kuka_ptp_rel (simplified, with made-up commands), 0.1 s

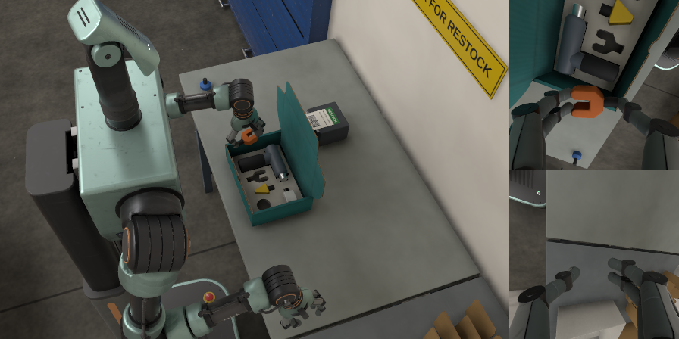R joints -20 8 125 5 -86 -15, 380 -266 156, 32 -3 -95, 89 34 30, 40, tips 0 -29 145, 12 28 147, -12 28 147. L joints -14 23 117 16 -98 32, 358 347 140, 7 12 -99, -92 -38 -11, 63, tips 0 41 145, 12 -38 147, -12 -38 147. Torso joints 884. Base. Camera 146 -692 1475, 13 56 -82, 97 -22 0

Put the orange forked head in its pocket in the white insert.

R: PTP_REL {A1 0.02, A2 -0.12, A3 0.01, A4 -0.11, A5 -0.04, A6 -0.07}
R: GRIP(39.4)
L: PTP_REL {A1 1.35, A2 -5.95, A3 -2.43, A4 -5.02, A5 0.04, A6 -7.74}
L: GRIP(48.0)
